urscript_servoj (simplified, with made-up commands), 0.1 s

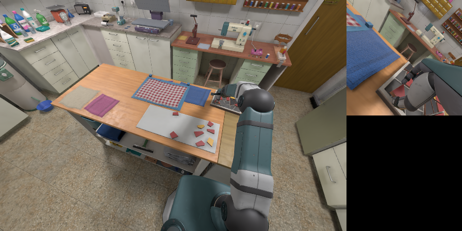R joints -6 56 74 12 3, 770 97 67, 2 4 -100, 100 7 2, 22, tips 15 20 124, 15 71 126, 7 43 69. Torso joints 709. Base. Head 19 53. Camera 10 197 772, 57 20 -80, 33 -94 0
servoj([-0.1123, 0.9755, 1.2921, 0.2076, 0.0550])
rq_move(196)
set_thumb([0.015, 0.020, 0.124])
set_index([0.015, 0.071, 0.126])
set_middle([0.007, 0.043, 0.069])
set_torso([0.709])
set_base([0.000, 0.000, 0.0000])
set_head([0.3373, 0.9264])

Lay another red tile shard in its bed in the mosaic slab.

servoj([-0.0867, 1.0160, 1.2515, 0.2058, 0.0434])
rq_move(235)
set_thumb([0.015, 0.024, 0.124])
set_index([0.015, 0.068, 0.125])
set_base([0.000, 0.000, -0.0003])
